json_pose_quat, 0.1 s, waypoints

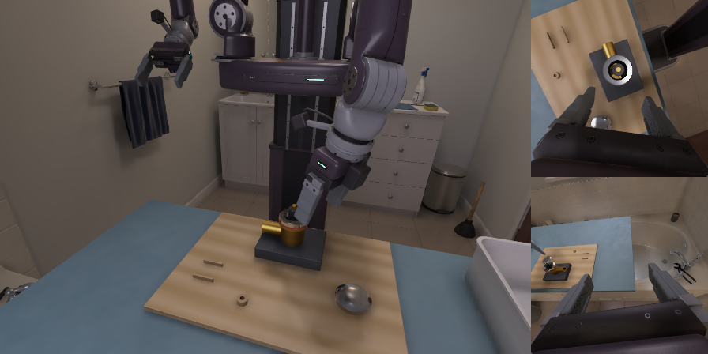R 256 -309 1164, 81 10 -58, 14 -99 2, 94. L 440 136 983, -14 -25 -96, -86 51 -1, 80. Base. Camera 882 170 1240, -87 -27 -42, -30 95 1
{"right": {"position": [0.256, -0.309, 1.164], "rotation": [0.023, -0.887, -0.067, -0.457], "gripper": 0.094}, "left": {"position": [0.440, 0.136, 0.983], "rotation": [0.123, 0.490, -0.860, 0.073], "gripper": 0.080}, "base": [0.000, 0.000, 0.000]}

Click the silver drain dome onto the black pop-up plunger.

{"right": {"position": [0.255, -0.309, 1.165], "rotation": [0.022, -0.887, -0.067, -0.457]}, "left": {"position": [0.449, 0.154, 0.976], "rotation": [0.153, 0.593, -0.781, 0.120]}, "base": [0.000, -0.001, -0.001]}
